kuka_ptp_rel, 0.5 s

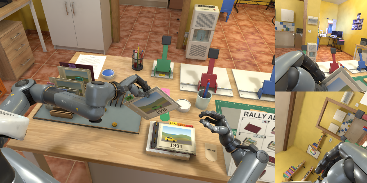R joints 34 42 7 61 141 -80 13, 631 -288 255, -31 91 28, 95 27 17, 13, tips 17 32 123, 25 62 125, 6 62 125, -13 41 67. L joints 72 48 -58 126 25 -78 124, 572 -61 325, 43 -62 -66, -90 -35 -25, 0, tips 17 -40 123, 24 -55 124, 6 -54 124, -14 -43 56. Torso joints 555. Base. Camera 12 -329 870, 66 37 -65, 50 -86 3

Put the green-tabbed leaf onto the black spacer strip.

R: PTP_REL {A1 -0.04, A2 0.01, A3 -0.02, A4 0.17, A5 0.00, A6 0.11, A7 0.05}
R: GRIP(13.1)
L: PTP_REL {A1 3.90, A2 -9.67, A3 -4.70, A4 -5.15, A5 -5.31, A6 -3.42, A7 4.92}
